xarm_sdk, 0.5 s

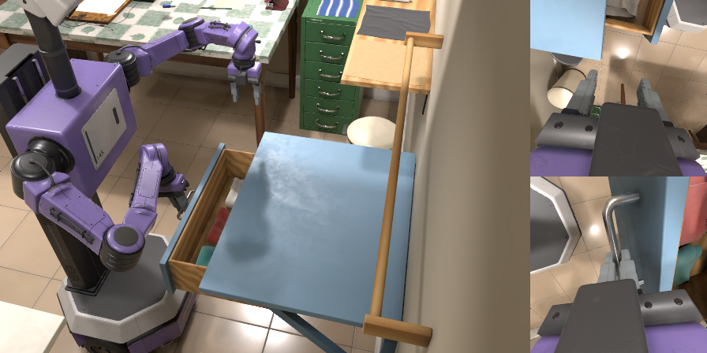R 326 -10 706, 30 0 -95, 95 0 30, 10. L 459 288 932, 0 0 -100, -100 2 0, 61. Base. Camera 867 -971 1865, -20 69 -70, 97 25 -3
right.set_servo_cartesian([325.9, -9.8, 705.9, 162.4, -0.1, 89.8])
right.set_gripper_position(90)
left.set_servo_cartesian([458.5, 288.1, 931.8, -179.9, 0.1, -90.9])
left.set_gripper_position(550)
base.move(0.0, 0.0, 0.0)

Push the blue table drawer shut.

right.set_servo_cartesian([376.2, -10.0, 706.2, 148.1, -0.2, 89.3])
right.set_gripper_position(63)
left.set_servo_cartesian([458.9, 288.5, 931.4, -179.9, 0.0, -90.9])
base.move(0.1, 0.0, 0.0)
